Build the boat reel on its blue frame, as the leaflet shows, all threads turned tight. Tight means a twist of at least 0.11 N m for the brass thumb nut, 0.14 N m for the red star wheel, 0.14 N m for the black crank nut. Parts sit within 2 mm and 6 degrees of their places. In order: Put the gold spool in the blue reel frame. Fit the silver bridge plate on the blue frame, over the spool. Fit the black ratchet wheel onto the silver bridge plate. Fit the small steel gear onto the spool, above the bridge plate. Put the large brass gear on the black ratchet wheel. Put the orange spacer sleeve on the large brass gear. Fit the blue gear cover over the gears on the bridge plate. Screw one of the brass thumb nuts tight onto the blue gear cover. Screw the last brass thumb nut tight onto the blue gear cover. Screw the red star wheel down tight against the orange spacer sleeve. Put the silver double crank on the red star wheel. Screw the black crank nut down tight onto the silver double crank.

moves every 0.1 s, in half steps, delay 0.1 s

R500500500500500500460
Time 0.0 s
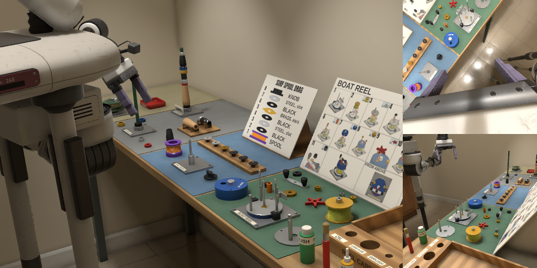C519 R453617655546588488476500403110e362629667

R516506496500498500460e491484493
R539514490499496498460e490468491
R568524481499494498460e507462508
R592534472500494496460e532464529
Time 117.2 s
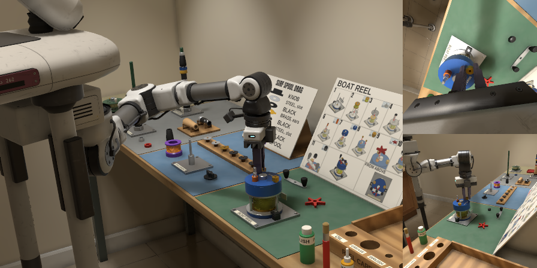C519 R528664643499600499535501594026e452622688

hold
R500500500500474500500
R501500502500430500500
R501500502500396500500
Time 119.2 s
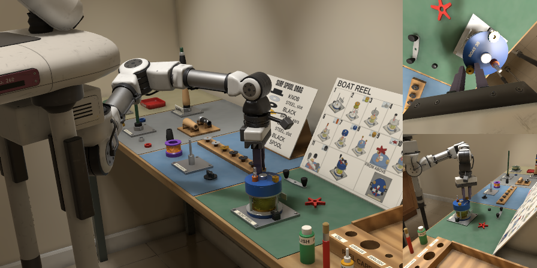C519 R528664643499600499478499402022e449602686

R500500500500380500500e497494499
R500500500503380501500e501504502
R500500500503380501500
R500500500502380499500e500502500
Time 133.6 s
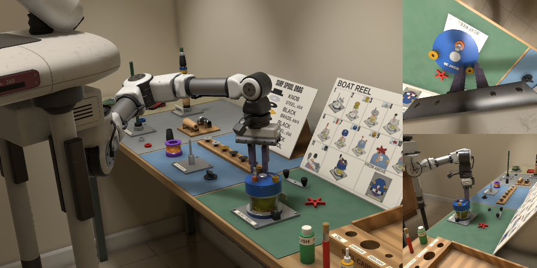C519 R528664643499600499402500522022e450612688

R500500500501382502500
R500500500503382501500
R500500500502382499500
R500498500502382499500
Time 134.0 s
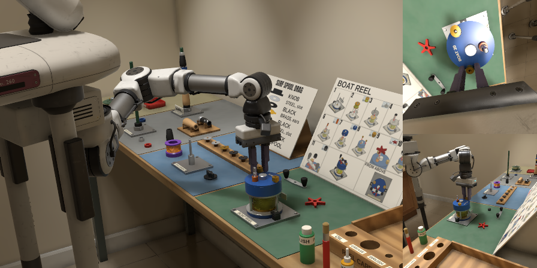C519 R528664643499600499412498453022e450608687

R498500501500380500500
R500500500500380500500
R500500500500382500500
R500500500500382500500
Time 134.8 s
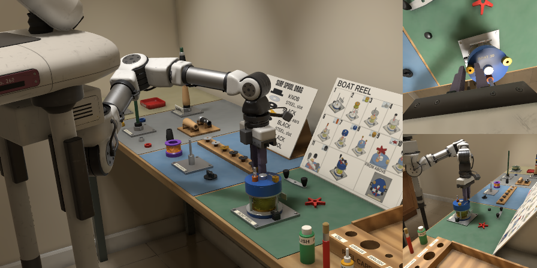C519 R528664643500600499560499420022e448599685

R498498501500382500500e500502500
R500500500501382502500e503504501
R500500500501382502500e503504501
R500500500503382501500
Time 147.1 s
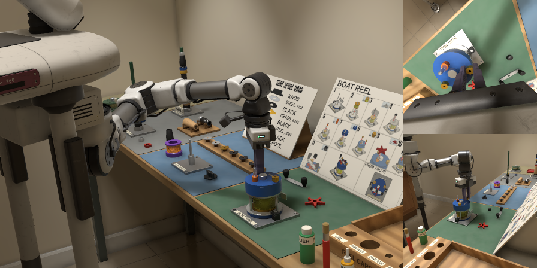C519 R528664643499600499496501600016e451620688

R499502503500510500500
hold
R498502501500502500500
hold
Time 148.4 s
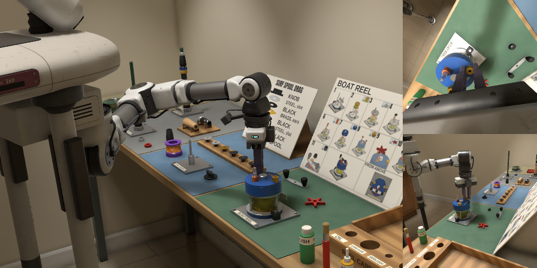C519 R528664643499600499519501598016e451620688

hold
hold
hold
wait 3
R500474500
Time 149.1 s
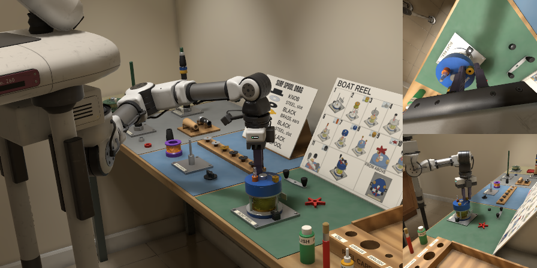C519 R528664643499600499519501598022e451621688

R501448502500498500540
R506432500500492500540e503436490
R511438500500484500540e504432488
R521466499500474500540e510450488
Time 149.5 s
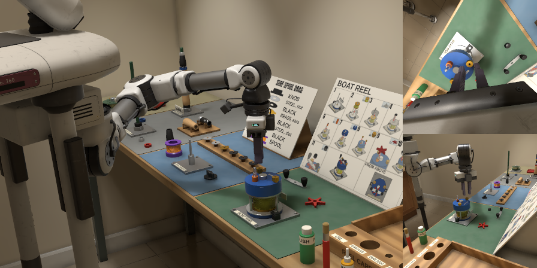C519 R528654643499600499516501599022e452615688

R528496500500464500540
R532518501500460500540
R532522499502460499528
R529522498502460499500
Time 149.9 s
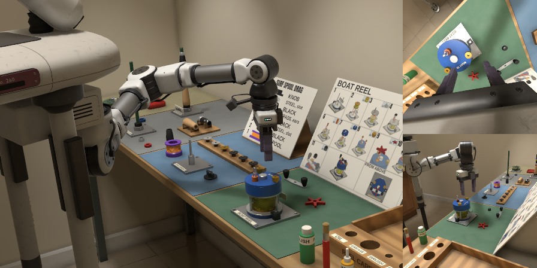C519 R534653643499600499492501600069e455608685

R529522498502460499500
R528522500500458500500
R528524500500458500500
R528524500500460500500
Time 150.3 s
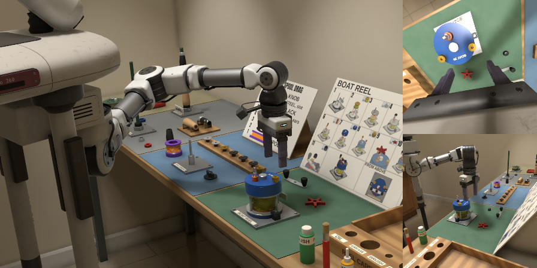C519 R540658643499600499464500593076e459608683

R527524498501460497500
R527524498501460497500
R527524498500460500500
R528526500500460500500
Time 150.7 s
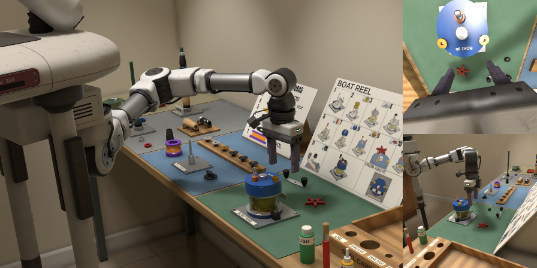C519 R545663642500600500440500580076e464609682

R527526498500460500500
R525526499500460500500
R525524499500460500500
R526526501502458499500
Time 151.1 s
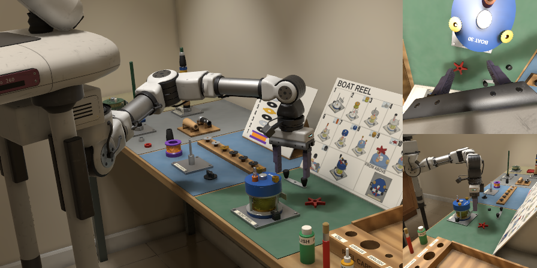C519 R550668642499600499420500560076e468611680

R525526499502460499500
R525526499500460500500
R525528499499460498500
R525528499499460498500
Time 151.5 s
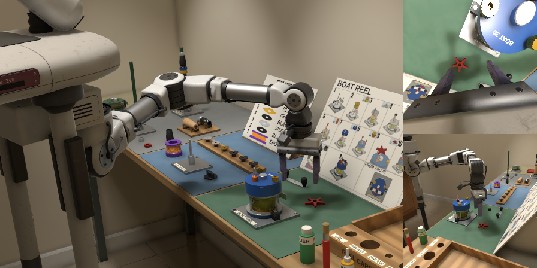C519 R556674642499600499405500532076e473613677

R523528500502460499500
R523528498500460500500
R523528498500460500500
R521530499500460500500
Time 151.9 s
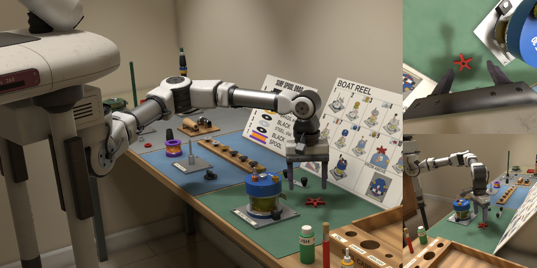C519 R560679642499600499400499508076e476615675

R517530500502462499500
R511530500500470500500
R504528500500482500500
R502518499500492500500
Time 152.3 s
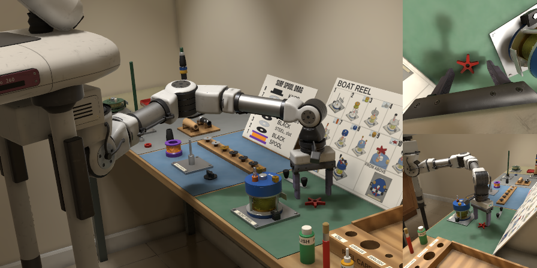C519 R563685642499600499401499484076e480618673

hold
R500500500
hold
hold
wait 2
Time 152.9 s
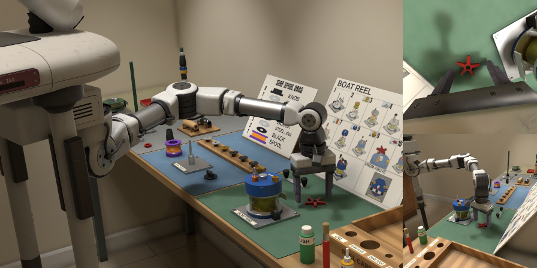C519 R564686642499600499402499482076e480619673

R500508500
R501514502
R501518502
R501516502499500498500
R500512500
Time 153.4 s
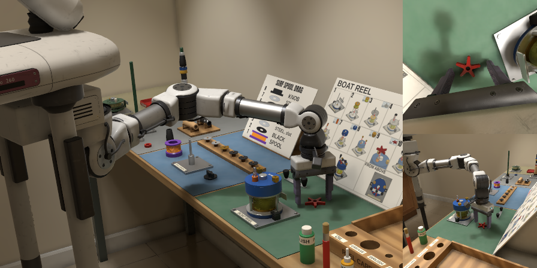C519 R564688642499600499402499482076e480620673

hold
hold
R500500500502500499460
R500500500500500500460
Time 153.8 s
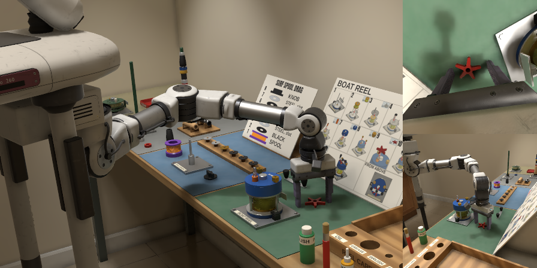C519 R564690642500600499402500482076e480621674

R500500500500500500460
R500500500500500500460
R500500500500500500460
R500498500500500500490
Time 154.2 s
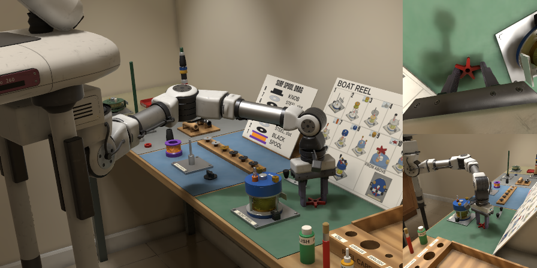C519 R564690642500600499402500482047e480621674

R500500500500500500490
R500500500500500500490
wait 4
R500484500500492500500
R497468499500484500500
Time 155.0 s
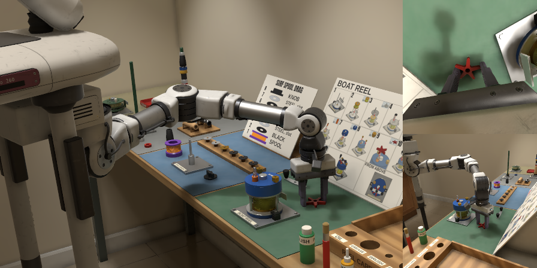C519 R564690642500600499402500482047e480621674

R496454500500472500500
R493454498500464500500
R492452496500460500500
R487454494500458500500
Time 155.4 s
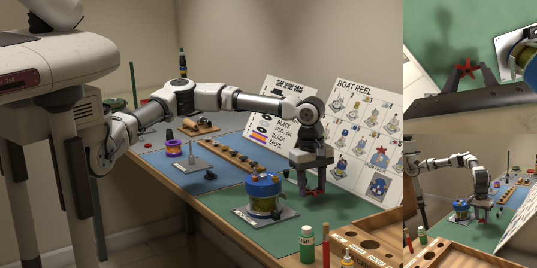C519 R563681642500600499407500462047e479616674

R483454494502458499500
R478456493500458500500
R476458492500458500500
R476460492501458502500
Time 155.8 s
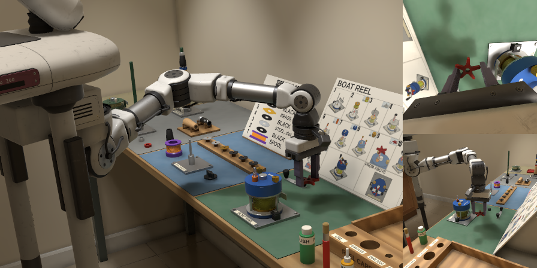C519 R558671640500600499424500435047e475609675

R473462491501458502500
R471462490500458500500
R466464489500458500500
R466466489500458500500
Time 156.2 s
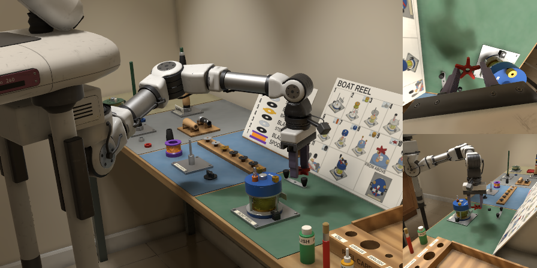C519 R553665639500600500443500418047e472604676

R465470487500458500500
R465472487500458500500
R463472486498456501500e474492512
R462472489500456500500e475500513
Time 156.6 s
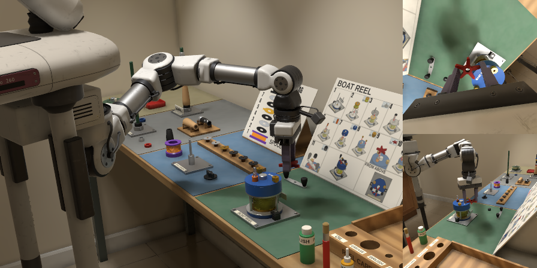C519 R546659636500600500470500405047e467598677

R459476487500458500500
R459476487500458500500
R458478486498458501500e474500512
R458480486498458501500e477508513
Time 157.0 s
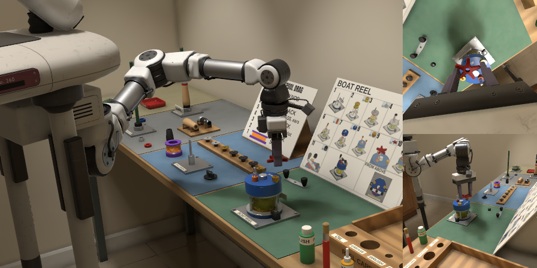C519 R537653633500600499503499400047e460596680

R458486486498458501500e473502512
R458486486500458500500e472482504
R456490484500458500500e475496507
R458498486501462502500e478514515
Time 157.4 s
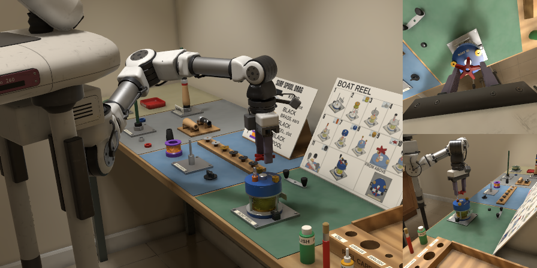C519 R530650631500600499528499404047e456596681

R471512491500470500500e487518511
R485520495500482500500e494512507
R495516498
R499508498
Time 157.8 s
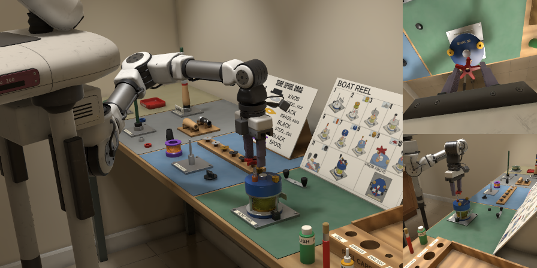C519 R525653629500600499545499411047e452598683

hold
hold
R500500500500498500500
hold
hold
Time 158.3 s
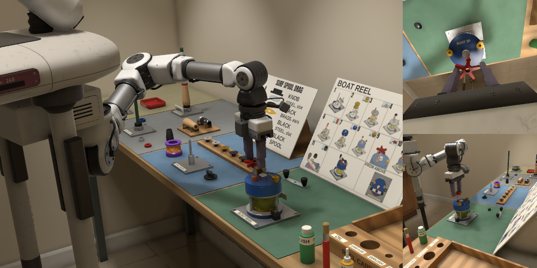C519 R525653629500600499545499411047e452599683

R500510500
R499520498
R499524498
R500522500
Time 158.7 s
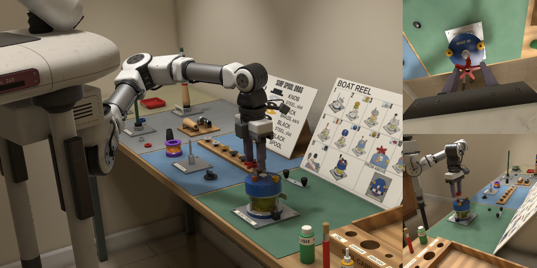C519 R524655629500600499546499411047e453599684

R500518500
R500514500
R500512500
R500512500
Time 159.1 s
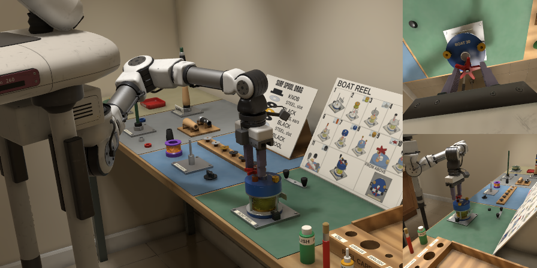C519 R524659629499600499546499411047e453601684

hold
hold
R500502500500542500500
R497504499500582500500
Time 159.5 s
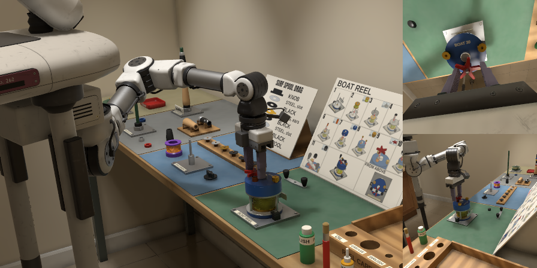C519 R524660629500600499546499411047e453601684

R496504500499606498500
R496502500499608498500
R496502501500610500500e507538506
R496502501500610500500
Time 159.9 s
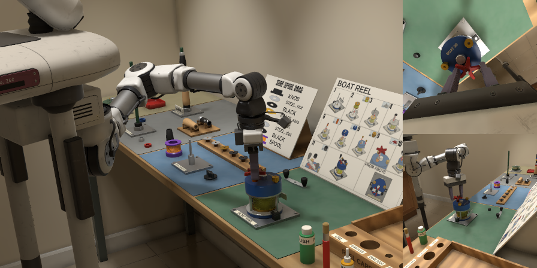C519 R524660629500600499485499401047e453606685

R498502501498610501500
R498502501498608501500
R499502503498608501500
R499502503498610501500
